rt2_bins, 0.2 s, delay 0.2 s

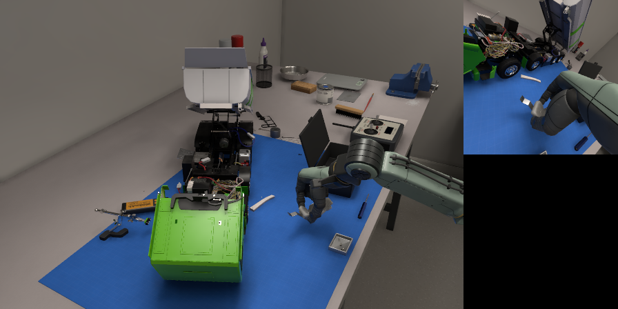R 552 -318 65, 11 -5 -99, 8 -99 6, 18, tips 20 30 148, 20 80 150, 8 54 75, -14 51 67. Camera 939 462 720, -21 -84 -49, -97 25 -2

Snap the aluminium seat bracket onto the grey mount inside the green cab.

0 133 125 126 121 142 149 248 128 128 128 128 128 128 128 128 128 128 128 128
